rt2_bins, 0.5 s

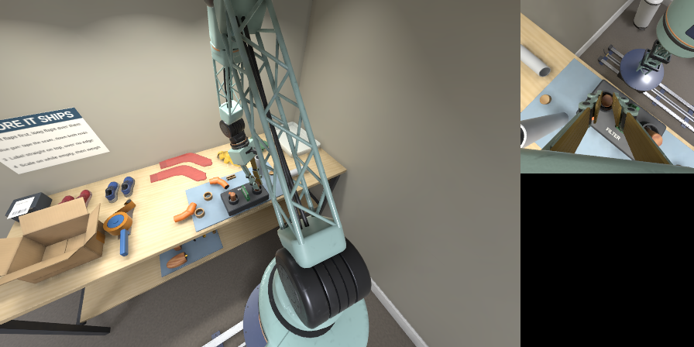R 504 -250 130, -36 -9 -93, -26 97 0, 26. Base. Camera 39 156 856, 51 -47 -72, -68 -73 0

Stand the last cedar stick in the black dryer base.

0 128 128 122 128 128 128 255 128 128 128
